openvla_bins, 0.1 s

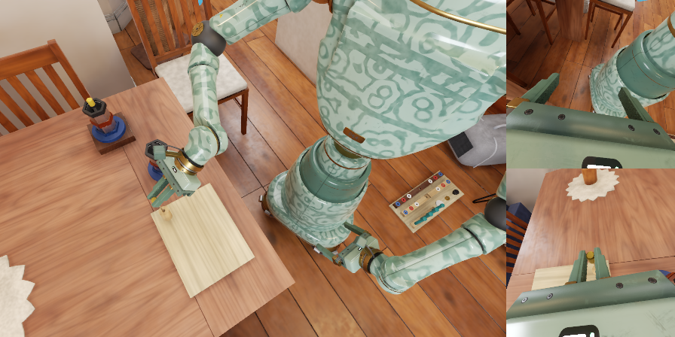R -247 77 691, -69 68 25, -59 -72 36, 15. L 256 215 859, -48 -25 84, 81 -50 32, 110. Base. Camera 1544, 5 -48 -88

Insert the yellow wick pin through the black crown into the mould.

129 122 117 128 128 128 1 128 128 128 128 128 128 255 128 128 128
